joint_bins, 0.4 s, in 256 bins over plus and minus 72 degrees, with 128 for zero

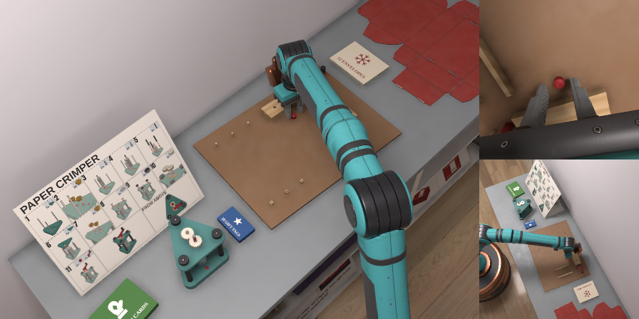R joints 5 23 82 0 75 -16, 874 -75 41, 0 0 -100, -19 98 0, 32. Camera -152 376 1403, 55 -14 -82, -34 -94 -7

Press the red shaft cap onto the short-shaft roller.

128 128 129 128 127 128 75
